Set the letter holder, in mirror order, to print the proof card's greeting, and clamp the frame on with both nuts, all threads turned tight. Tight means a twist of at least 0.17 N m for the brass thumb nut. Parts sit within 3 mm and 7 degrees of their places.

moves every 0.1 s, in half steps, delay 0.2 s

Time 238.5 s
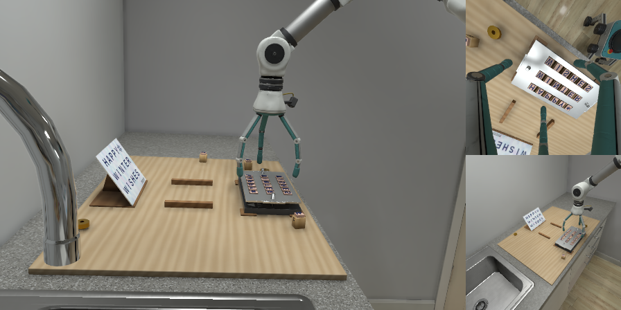C514 R523568503501600500515500401139t500423700i565538699m434538699e590435509

R504498522500442500500t500511500i490494500m510494500
R504496525500438500500t500511500i490494500m510494500
R504496525500436500500t500512500i489494500m511494500
R505498524500436500500t500511500i489494500m511494500
R504498525500436500500t500512500i489494500m510494500
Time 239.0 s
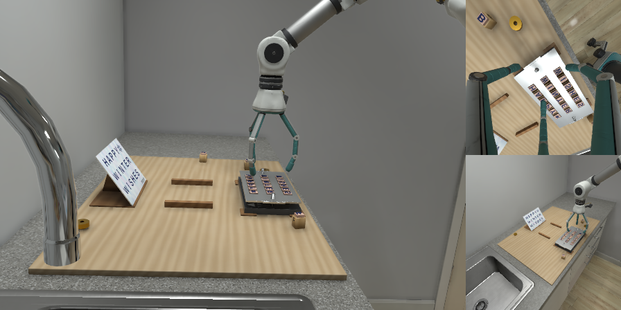C514 R523567507501600500549500413107t500439700i551529699m449530699e593438511

R504498525500436500500t500512500i490494500m510494500
R504496525500436500500t500512500i490494500m510494500
R504496525500436500500t500512500i490494500m510494500
R504496525500436500500t500512500i490494500m510494500
R505498524500434500500t500512500i490494500m510494500
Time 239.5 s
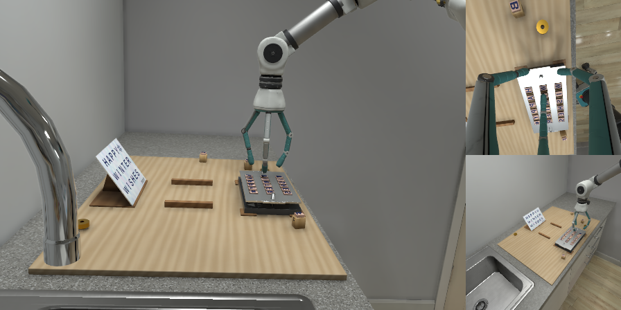C514 R523568513501600500583499444067t500459700i534520700m465520699e596441513

R504498525500434500500t500502500i498499500m502499500
R504498525500436500500t500507498i492496498m508495498e511528513
R504496525500436500500t500505500i497498500m504498500
R505498524500436500500t500503499i496498499m503498499
R504498525502436501500t500506499i492496498m507496498
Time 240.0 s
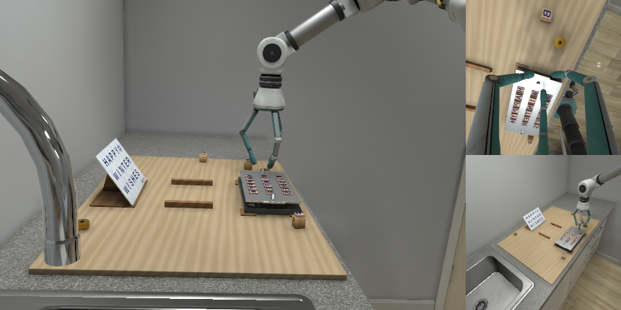C514 R524568518501600500599499488039t500473699i522513699m477513699e598444515

R505498524500436500500t500501500i499500500m501499500
R504496525500436500500t500504500i496498500m505497500
R504496525500436500500t500497501i505502502m496502502
R504498525500434500500t500498501m497502501
R504498525500434500500i504502501
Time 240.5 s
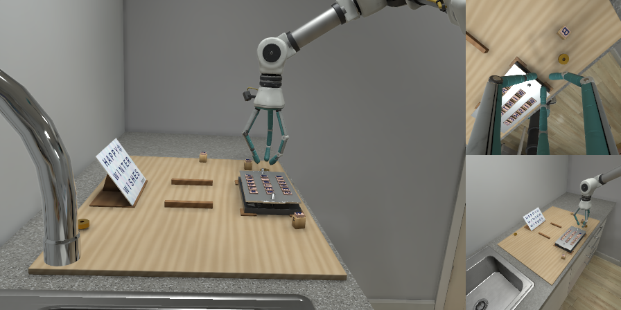C514 R525567524501600500594499533028t500478699i517510698m483510698e601447517

R504498525500436500500
R505496524500436500500
R504496525500436500500e504528508
R504496522500436500500
R502498524500436500500
